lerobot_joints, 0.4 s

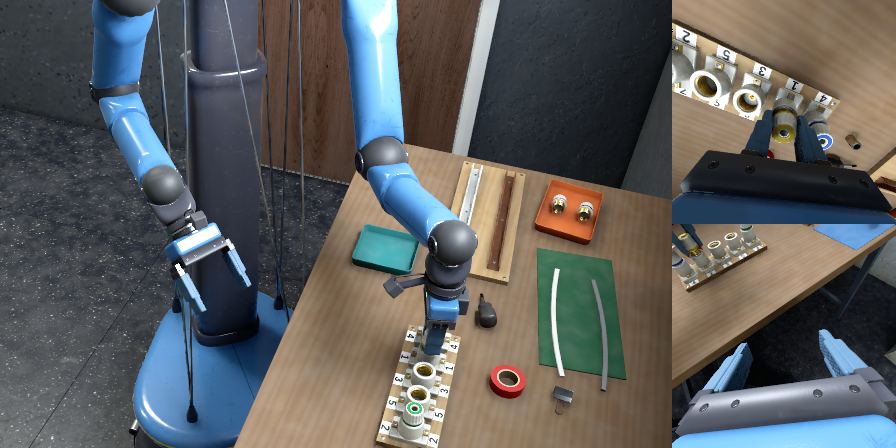R joints -5 -38 130 19 -45 153, 362 -142 880, 71 28 -65, 40 -92 3, 94. L joints -4 24 83 0 -106 70, 575 181 874, 0 0 -100, -92 40 0, 33. Torso joints 696. Base. Camera 1441 -435 1959, -70 33 -63, 37 93 8
{"right_j1.pos": -4.7, "right_j2.pos": -38.1, "right_j3.pos": 129.9, "right_j4.pos": 18.6, "right_j5.pos": -44.9, "right_j6.pos": 152.8, "right_grip.pos": 100, "left_j1.pos": -3.9, "left_j2.pos": 23.8, "left_j3.pos": 82.8, "left_j4.pos": 0.1, "left_j5.pos": -106.4, "left_j6.pos": 70.5, "left_grip.pos": 35, "t1.pos": 695.7, "forward.pos": 0.0, "left.pos": 0.0, "turn_left.pos": 0.0}

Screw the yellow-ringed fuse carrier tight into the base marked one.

{"right_j1.pos": -4.8, "right_j2.pos": -38.1, "right_j3.pos": 129.9, "right_j4.pos": 18.5, "right_j5.pos": -44.9, "right_j6.pos": 153.0, "right_grip.pos": 100, "left_j1.pos": -3.8, "left_j2.pos": 23.8, "left_j3.pos": 82.7, "left_j4.pos": 0.2, "left_j5.pos": -106.6, "left_j6.pos": 18.8, "left_grip.pos": 1, "t1.pos": 695.7, "forward.pos": 0.0, "left.pos": 0.1, "turn_left.pos": 0.0}
